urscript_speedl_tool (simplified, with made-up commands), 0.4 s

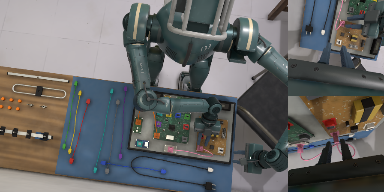R 282 1351 66, -10 69 -71, 99 0 -15, 24. L 392 1216 0, -39 92 5, 14 0 99, 26. Base. Camera 1420, 1 98 21, 100 -1 0

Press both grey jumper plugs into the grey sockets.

right: speedl(in_tool([-0.033, -0.025, -0.204, 0.15, 0.18, -0.42]), a=5)
right: rq_move(200)
left: speedl(in_tool([0.000, 0.000, 0.000, 0.00, 0.00, 0.00]), a=5)
left: rq_move(195)
set_base([0.000, 0.000, 0.000])
